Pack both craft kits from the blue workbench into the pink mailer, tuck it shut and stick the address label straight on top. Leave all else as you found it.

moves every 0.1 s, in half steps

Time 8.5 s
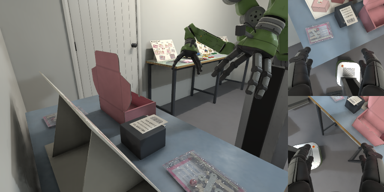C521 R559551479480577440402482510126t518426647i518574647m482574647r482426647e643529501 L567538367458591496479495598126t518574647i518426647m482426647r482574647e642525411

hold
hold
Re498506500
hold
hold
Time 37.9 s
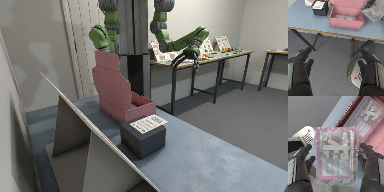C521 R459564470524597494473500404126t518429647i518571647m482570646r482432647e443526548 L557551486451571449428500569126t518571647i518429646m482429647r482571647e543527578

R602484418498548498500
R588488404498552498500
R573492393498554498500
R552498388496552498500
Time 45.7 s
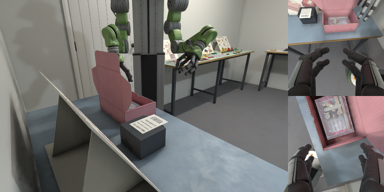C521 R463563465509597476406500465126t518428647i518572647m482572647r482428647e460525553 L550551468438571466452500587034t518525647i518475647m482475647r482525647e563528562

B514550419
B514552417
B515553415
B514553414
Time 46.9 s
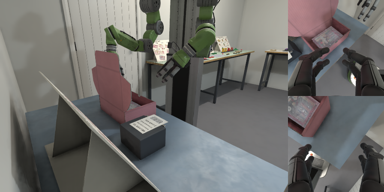C521 R449563491493597475404500529126t518428647i518572647m482572647r482428647e501525562 L520551440430570511515500599034t518525647i518475647m482475647r482525647e587528506

B505525461
B504519471
B503513480
B501506490
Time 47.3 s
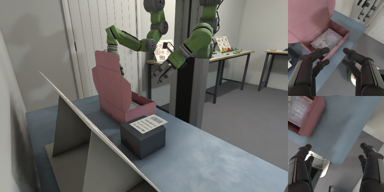C521 R448563494491597476407500536126t518428647i518572647m482572647r482428647e507525561 L516551438431570516523500597034t518525647i518475647m482475647r482525647e588528497

hold
hold
hold
hold
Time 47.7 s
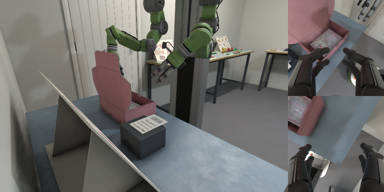C521 R448563495491597476407500537126t518428647i518572647m482572647r482428647e507525562 L515551439431571516523500597034t518525647i518475647m482475647r482525647e588528497

hold
R498486482498490504500t500501500i500499500m500499500 L491490477494506499500
R490472463495476509500t500507500i500493500m500493500r500506500 L477480454485516496500
R482456444493462513500t500512500i500488500m500488500r500511500 L460466430475526491500
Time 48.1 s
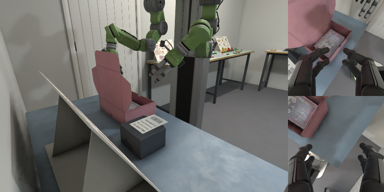C521 R447560490490596473403497526119t518433647i518567647m482568647r482431647e505524560 L512549432434573517530506595034t518525647i518475647m482475647r482525647e585527491

R476444432492454517500t500511500i500489500m500488500r500511500 L450458415466532488500
R474432428490450519500t500508500i500489500m500489500r500510500 L445452401464534486500
R474428430488446519500t500505500i500489500m500489500r500510500 L445454399466532488500
R474428428488446519500t500504500i500489500m500489500r500510500 L444456397469528489500
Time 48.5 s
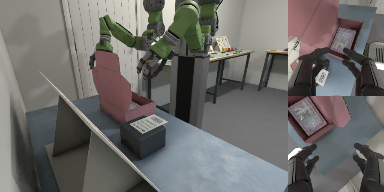C521 R441546474489592463402484490094t518444647i518553647m482553647r482445647e498520551 L501540411444582513553523582034t518525647i518475647m482475647r482525647e572517470

R476430426488446519500t500505500i500489500m500489500r500510500 L446462397473524491500
R478440424488450519500t500507500i500489500m500489500r500510500 L451466399477518492500
R480452428490454517500t500508500i500489500m500488500r500511500 L456474406481514496500
R486466441491464513500t500508500i500488500m500488500r500511500 L466480427486510498500
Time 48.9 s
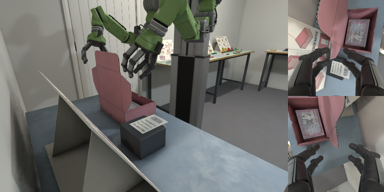C521 R436535458493588453414471458073t518452647i518540647m482540647r482457647e489514540 L491534391450586509565530570034t518525647i518475647m482475647r482525647e560503452

R491476459495476509500t500508500i500488500m500488500r500511500 L479486452490506499500
R498488480496488504500t500509500i500488500m500488500r500512500 L492492479492502499500
Rt500508500i500495500m500495500r500512500
Rt500511500i500494500m500494500r500506500
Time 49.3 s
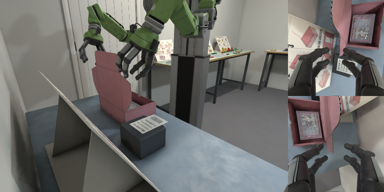C521 R436533454494587451418468452051t518462647i518529647m482529647r482470647e486511537 L489533386451587507567532567034t518525647i518475647m482475647r482525647e557497447

Rt500512500r500506500
Rt500502499i500497499m500497499r500504499
Rt500508498i500486496m500486496r500515496
Rt500503500i500499500m500499500r500501500 L500500500
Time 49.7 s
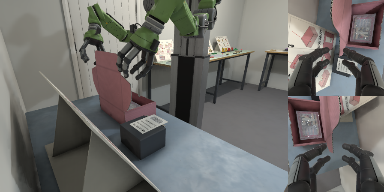C521 R436533454494587451418468452033t518471646i518521645m482521645r482480645e486512537 L489533386451587506566532567034t518525647i518475647m482475647r482525647e557498447

R498500502t500506499i500494499m500494499r500507498 L500500502
Rt500513497i500487496m500487496r500513496
Rt500501501i500504501m500504501r500496501
Rt500498501
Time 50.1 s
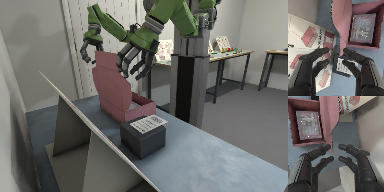C521 R435533454494587451418468452022t518479646i518517645m482517645r482483645e486512537 L489533386451587506566533567034t518525647i518475647m482475647r482525647e557498447

Rt500494502r500488503
R502498502
R504506500t500506500i500493500m500494500r500507500 L499506506t500494500i500506500m500506500r500494500
R508522495t500512500i500488500m500488500r500512500 L493520511502498500500t500489500i500512500m500512500r500488500
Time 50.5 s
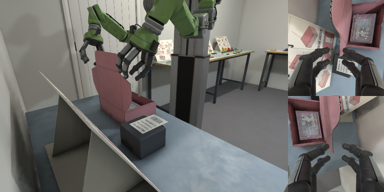C521 R436534453494587451418468452028t518478647i518522647m482522647r482478647e486512537 L488534386451587506566532568029t518522647i518477647m482477647r482523647e557498448

R509536491t500512500r500512500 L492534517t500488500i500512500m500513500r500487500
R511540489t500504499i500494498m500494498r500506498 L492540517t500496499i500507498m500507498r500493498
R511538491t500501500i500498500m500498500r500502500 L492538517t500499500i500502500m500502500r500498500
R509532493t500503499i500496499m500496499r500504499 L491530513t500497499i500505498m500505498r500495498
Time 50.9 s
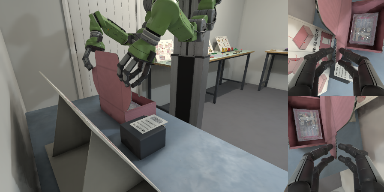C521 R438543451494587451418468452011t518486646i518513646m482513646r482487646e488515537 L486542389451587507566532568012t518515646i518486646m482486646r482514646e557502450

R508520495t500510497i500488496m500488496r500512496 L495522511t500490497i500513496m500513496r500487496
R504508500t500500501i500500501m500501500r500500501 Lt500499500i500501500m500501500r500500501
Rt500504499i500493498m500494498r500507498 Lt500496499i500506498m500506498r500494498
Rt500497502i500504502m500504502r500496502
Rr500496501
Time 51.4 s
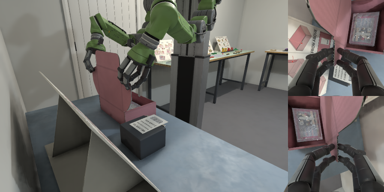C521 R438544450494587451418468452002t518490646i518509646m482509645r482491646e489516537 L486545390451587507566532568001t518509645i518492645m482492645r482509645e557503451

Rt500497501i500505502r500495502 Lt500499500i500503499m500504499r500496499
Ri500502501r500497501 Li500502500m500502500r500498500
R502498502r500499500 L502496504t500501500i500500501m500501500r500499500
Rm500499500r500501500 Lt500501500m500499500r500499500
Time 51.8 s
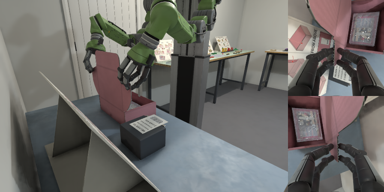C521 R438545450494587451418468452009t518487647i518513647m482512647r482487647e489516537 L486544390451587507566532568002t518510646i518491646m482491646r482509646e557503451

Ri500499499 Li500499500r500501500
Rt500501500r500501500 Lt500501501
Li500499500
Rt500503500i500497500m500497500r500504500 Lt500499500i500501500m500501500r500499500
Rt500505500i500496500m500495500r500506500 Lt500494497i500509496m500509496r500491496
Rt500505500i500496500r500506500 Lt500488494i500517492m500517492r500483492
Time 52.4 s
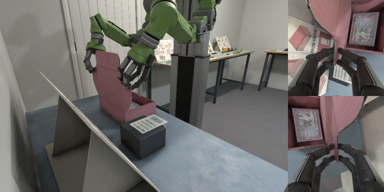C521 R438545450494587451418468452004t518490647i518510647m482510647r482490647e489516537 L486544390451587507566532568002t518510646i518492645m482491645r482509645e557503451

Rt500501500i500495500m500498500r500506499 Lt500486493i500521489m500521489r500479489
Rt500503499i500497499m500496498r500504498
R502498504500504500500t500509495i500488494m500486493r500513493 L502498504500496500500
R507498505500516498500t500515492i500480489m500478488r500521488 L507498509502484500500
